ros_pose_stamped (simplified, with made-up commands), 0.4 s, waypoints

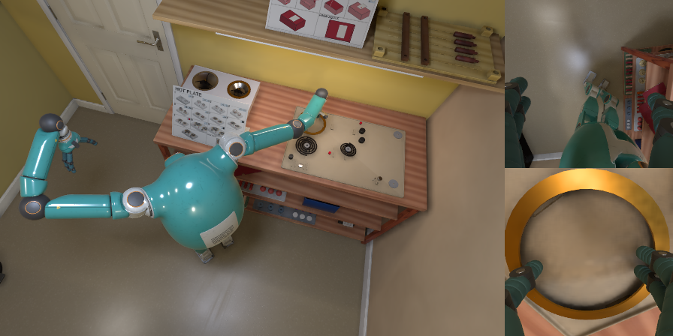R 58 -822 896, 0 1 -100, -16 99 1, 102, tips 0 -61 146, 12 59 147, -12 59 147. L 358 320 1198, 0 0 -100, 47 -88 0, 126, tips 0 75 145, 12 -74 147, -12 -74 147. Base. Camera -559 133 2313, 36 -30 -89, -59 -81 3
right_pose: {position: {x: 0.0585, y: -0.8224, z: 0.8956}, orientation: {x: 0.078, y: -0.997, z: -0.004, w: 0.000}}
right_gripper: {position: 0.1025}
right_thumb: {thumb_x: 0.0000, thumb_y: -0.0606, thumb_z: 0.1456}
right_index: {index_x: 0.0115, index_y: 0.0590, index_z: 0.1468}
right_middle: {middle_x: -0.0115, middle_y: 0.0591, middle_z: 0.1467}
left_pose: {position: {x: 0.3578, y: 0.3203, z: 1.1975}, orientation: {x: 0.970, y: 0.245, z: -0.001, w: 0.001}}
left_gripper: {position: 0.1261}
left_thumb: {thumb_x: 0.0000, thumb_y: 0.0751, thumb_z: 0.1454}
left_index: {index_x: 0.0115, index_y: -0.0740, index_z: 0.1466}
left_middle: {middle_x: -0.0115, middle_y: -0.0740, middle_z: 0.1466}
base: {forward: 0.0000, left: 0.0000, turn_left: 0.000}

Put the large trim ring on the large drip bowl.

right_pose: {position: {x: 0.0584, y: -0.8237, z: 0.8927}, orientation: {x: 0.078, y: -0.997, z: -0.004, w: 0.005}}
right_gripper: {position: 0.1024}
right_thumb: {thumb_x: 0.0000, thumb_y: -0.0608, thumb_z: 0.1456}
right_index: {index_x: 0.0115, index_y: 0.0589, index_z: 0.1466}
right_middle: {middle_x: -0.0115, middle_y: 0.0595, middle_z: 0.1466}
left_pose: {position: {x: 0.3579, y: 0.3203, z: 1.1975}, orientation: {x: 0.970, y: 0.245, z: -0.001, w: 0.001}}
base: {forward: 0.0002, left: 0.0001, turn_left: 0.000}
